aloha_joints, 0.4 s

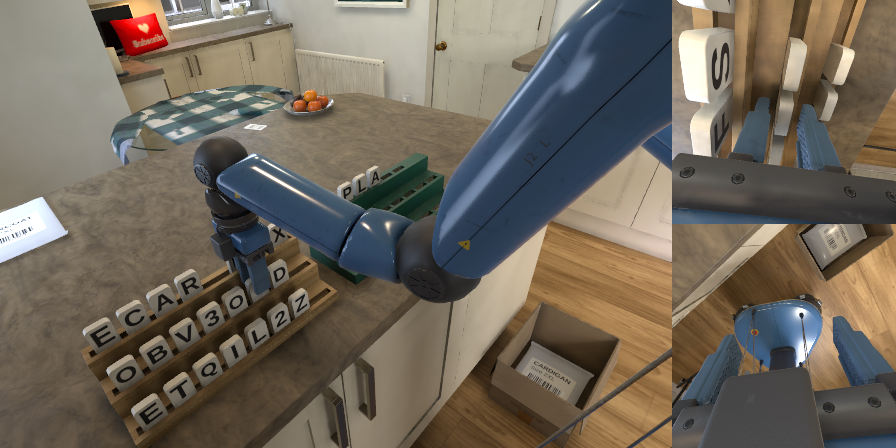R joints -15 5 111 0 -113 15, 446 -120 115, 4 1 -100, 0 -100 -1, 94. L joints 42 19 89 0 -108 74, 431 527 101, 0 0 -100, -90 -43 0, 30. Torso joints 838. Base. Camera -85 509 549, 79 -21 -57, -31 -95 -8
[0.725, 0.339, 1.547, 0.001, -1.886, 1.293, 0.32, -0.254, 0.080, 1.942, 0.001, -1.977, 0.255, 1.00, 0.838, 0.000, 0.000, 0.000]

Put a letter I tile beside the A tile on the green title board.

[0.722, 0.334, 1.526, -0.004, -1.859, 1.295, 0.03, -0.254, 0.081, 1.941, 0.001, -1.977, 0.255, 1.00, 0.838, 0.000, 0.000, 0.000]
